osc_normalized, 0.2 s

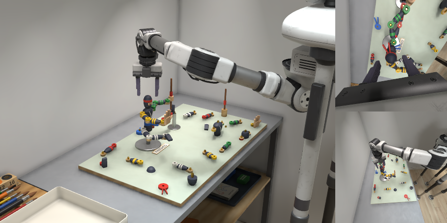R 799 145 255, 0 0 -100, -81 -58 0, 60. Base. Camera -317 1373 866, 59 -71 -38, -77 -64 1

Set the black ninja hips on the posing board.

[0.008, -0.007, -0.109, 0.005, 0.000, -0.005, -0.09, 0.000, 0.000, 0.000]
